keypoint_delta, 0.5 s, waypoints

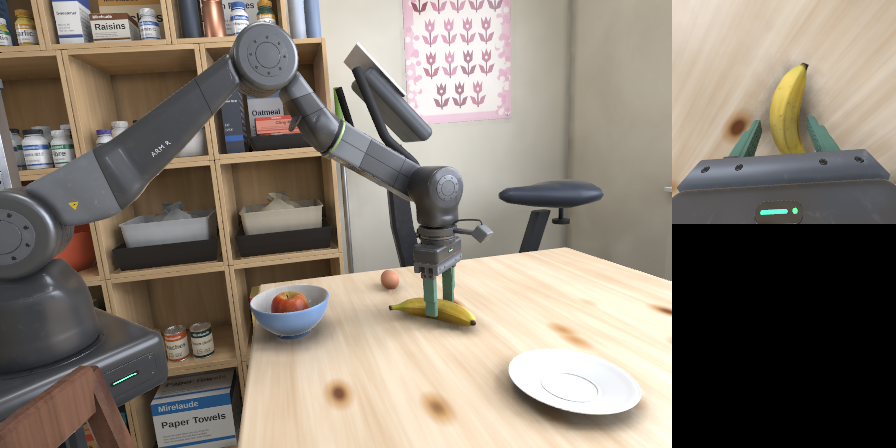R 177 306 733, 0 100 0, -63 0 -78, 65. Camera 338, -1 18 98, 100 8 0

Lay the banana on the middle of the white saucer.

R500513500481500476519500525
